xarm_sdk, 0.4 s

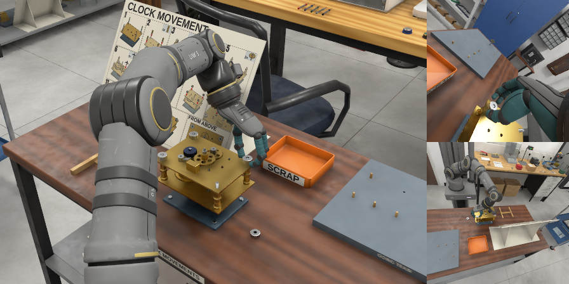R 506 151 120, 0 0 -100, -12 -99 0, 22, tips 12 22 104, 20 57 105, 5 56 105. Base. Camera -143 -296 702, 63 52 -57, 63 -78 -1
arm.set_servo_cartesian([505.7, 151.3, 120.2, -180.0, -0.2, -7.1])
arm.set_gripper_position(229)
arm.move_thumb(12.3, 22.2, 104.4)
arm.move_index(19.6, 56.6, 105.0)
arm.move_middle(5.0, 56.3, 104.9)
base.move(0.0, 0.0, 0.0)

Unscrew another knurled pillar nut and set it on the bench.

arm.set_servo_cartesian([504.5, 152.6, 119.4, -180.2, 0.2, -17.9])
arm.set_gripper_position(140)
arm.move_thumb(12.3, 23.5, 104.6)
arm.move_index(19.6, 49.4, 105.0)
arm.move_middle(5.0, 49.2, 104.9)
base.move(-0.1, -0.1, 0.0)
